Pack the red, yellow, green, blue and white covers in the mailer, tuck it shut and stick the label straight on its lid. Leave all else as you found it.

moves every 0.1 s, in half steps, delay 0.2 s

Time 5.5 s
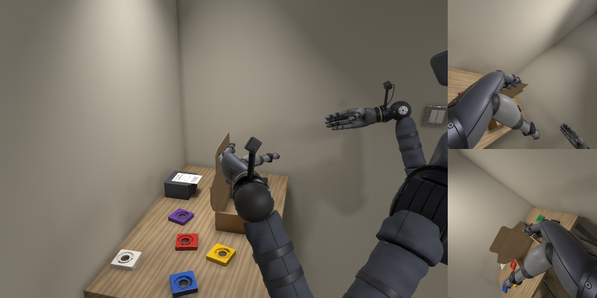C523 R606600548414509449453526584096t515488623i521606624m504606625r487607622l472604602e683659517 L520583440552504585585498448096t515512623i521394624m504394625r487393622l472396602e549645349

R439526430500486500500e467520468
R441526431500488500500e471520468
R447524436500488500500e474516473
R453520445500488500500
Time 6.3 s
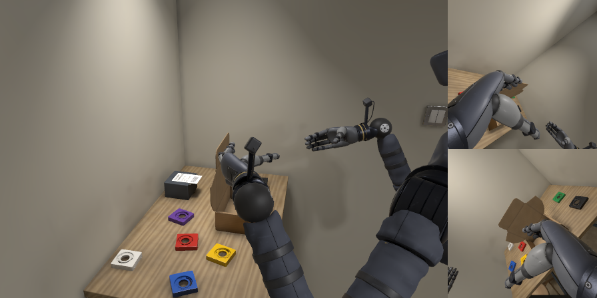C523 R585609523424509436440526575096t515488623i521606624m504606625r487607622l472604602e673665507 L520583440552504585585498448096t515512623i521394624m504394625r487393622l472396602e549645349

R500500500
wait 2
B502500494
B505500483
B509500469
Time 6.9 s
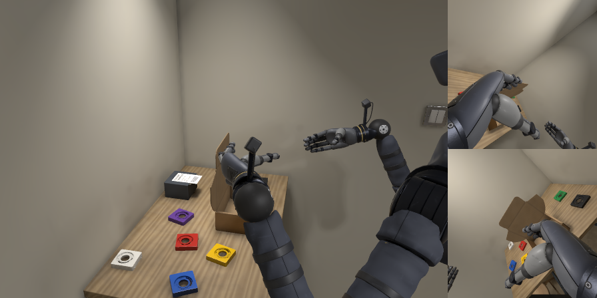C523 R585609522423509436440526576096t515488623i521606624m504606625r487607622l472604602e673666506 L520583440553504585585498447096t515512623i521394624m504394625r487393622l472396602e549645350

R501502506 L499500508 B512500457
L501500508 B515499447
B518499439
R504500501 B520499433
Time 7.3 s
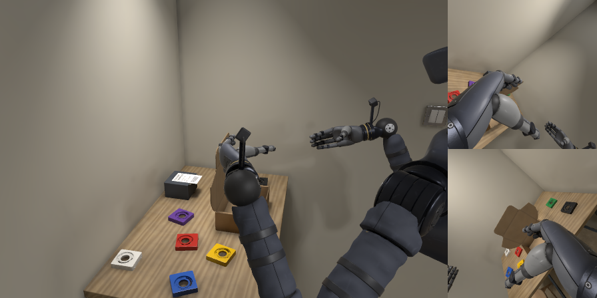C523 R595609533416509446450526582096t515488623i521606624m504606625r487607622l472604602e680665506 L520583460562504578578498438096t515512623i521394624m504394625r487393622l472396602e538645366

B522499428
L502500502 B523498424
B523498422
B522498424
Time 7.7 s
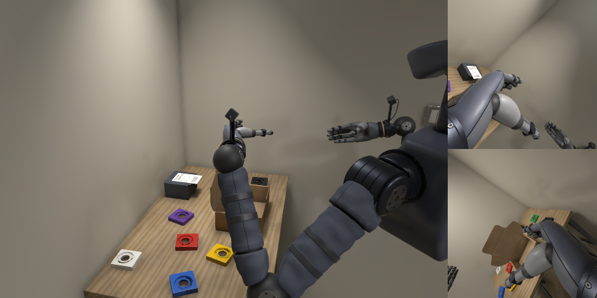C523 R615609549407509465468526591096t515488623i521606624m504606625r487607622l472604602e693666505 L526583494578504563563498422096t515512623i521394624m504394625r487393622l472396602e523645398

B522498428
B520499433
B518499440
B516499447
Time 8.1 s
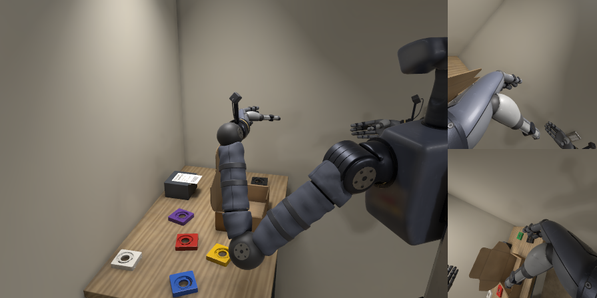C523 R639609561401509487489526596096t515488623i521606624m504606625r487607622l472604602e705665500 L540583526590504544544498410096t515512623i521394624m504394625r487393622l472396602e516645433

B513499457
L498498498 B509499469
R498498498 B505500482
B503500494
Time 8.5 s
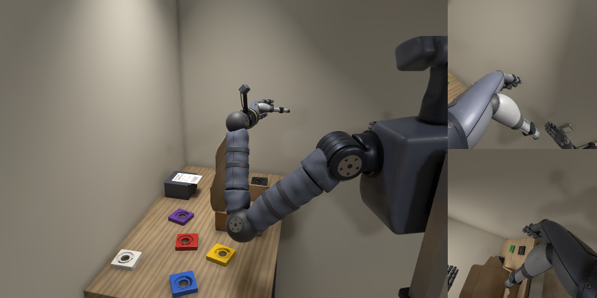C523 R654609565400509500502526596096t515488623i521606624m504606625r487607622l472604602e712666496 L552583544595504532532498405096t515512623i521394624m504394625r487393622l472396602e515645455

R494498497 L497500493 B508500510
B518500529
L497504506 B530501547
R494504511 L494506511 B538502559
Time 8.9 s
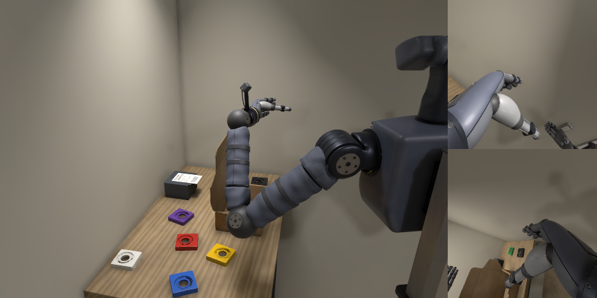C523 R651608568400509498500526597096t515488623i521606624m504606625r487607622l472604602e710666502 L549583544594504534534499406096t515512623i521394624m504394625r487393622l472396602e515645456

B541502563
R496500501500498500500 B539502559
B533501550
L503496492 B523501536
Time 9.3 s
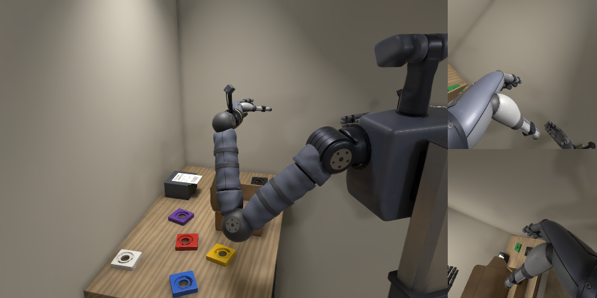C523 R624609587402509480482526595096t515488623i521606624m504606625r487607622l472604602e695665531 L528584546587504550550498413096t515512623i521394624m504394625r487393622l472396602e511645451

B511500519
R507498495 L505496497 B502500509
L507496495 B499500512
B499500526
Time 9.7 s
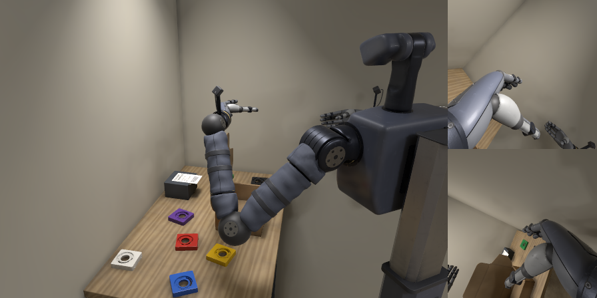C523 R613609592404509472475526593096t515488623i521606624m504606625r487607622l472604602e688665541 L520583544583504556556498417096t515512623i521394624m504394625r487393622l472396602e510645448

B499500540
L494502501 B499500551
R494500499 B499500560
L499500496 B498500567
